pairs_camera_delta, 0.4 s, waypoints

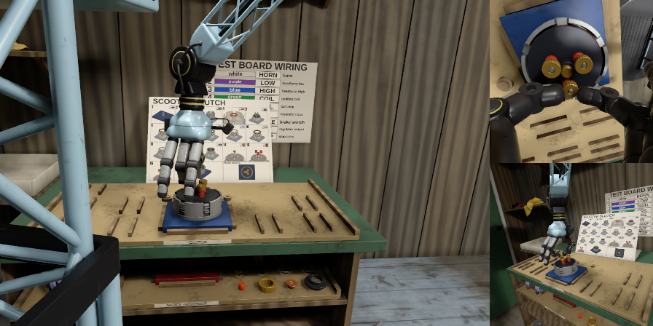R -136 47 883, -6 98 16, -16 15 -98, 13, tips 0 -20 158, 30 96 175, 0 16 161, -30 97 175. Camera 405, 4 -96 -28

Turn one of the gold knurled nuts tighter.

position x=+0 y=+1 z=+1 rotation rx=-0.7 ry=+16.7 rz=+4.9 grip=-13 thumb thumb_x=+0 thumb_y=+15 thumb_z=-9 index index_x=+0 index_y=-1 index_z=+1 middle middle_x=+0 middle_y=-24 middle_z=-15 ring ring_x=+0 ring_y=-1 ring_z=+0
